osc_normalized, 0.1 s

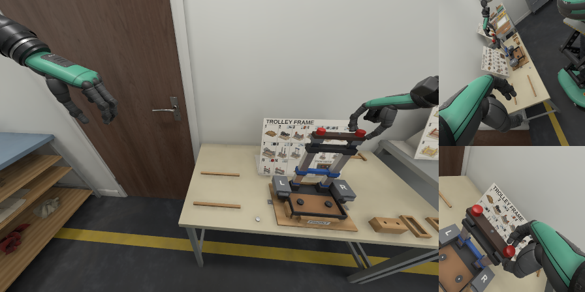R 548 -408 1120, 0 1 -100, 94 34 1, 31, tips 15 24 124, 23 70 125, 7 70 125, -10 41 66, -21 40 58. L 408 334 1211, 0 0 -100, -17 99 0, 38, tips 15 -20 125, 24 -73 125, 7 -74 126, -10 -40 66, -21 -39 60. Base. Head 5 35. Camera 117 7 1375, 78 7 -62, 9 -100 -1

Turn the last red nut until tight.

[0.000, 0.000, 0.000, 0.000, 0.000, 0.000, 0.35, 0.000, 0.000, 0.000, 0.000, 0.000, 0.000, 0.000, 0.000, 0.000, 0.000, 0.000, 0.000, 0.000, -0.007, 0.007, 0.000, 0.000, 0.000, 0.000, 0.000, 0.000, 0.20, 0.000, 0.000, 0.000, 0.000, 0.000, 0.000, 0.000, 0.000, 0.000, 0.000, 0.000, 0.000, 0.000, 0.000, 0.000, 0.000, 0.000, 0.000, 0.000, 0.000]
